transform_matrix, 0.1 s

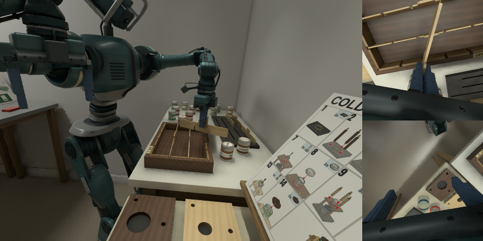R 258 -361 262, -1 0 -100, 26 97 0, 110. L 463 42 124, 0 0 -100, 6 100 0, 3. Base. Camera 649 -575 347, -39 86 -32, 90 43 5
right matrix: -0.966 0.259 -0.007 0.258 0.259 0.966 -0.001 -0.361 0.007 -0.003 -1.000 0.262; gripper: 0.110
left matrix: -0.998 0.056 0.002 0.463 0.056 0.998 0.002 0.042 -0.002 0.002 -1.000 0.124; gripper: 0.003
base: 0.000 0.000 0.000

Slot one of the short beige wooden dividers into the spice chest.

right matrix: -0.966 0.259 -0.007 0.258 0.259 0.966 -0.001 -0.361 0.006 -0.002 -1.000 0.263
left matrix: -0.995 -0.101 0.002 0.445 -0.101 0.995 0.000 0.008 -0.002 0.000 -1.000 0.124; gripper: 0.001
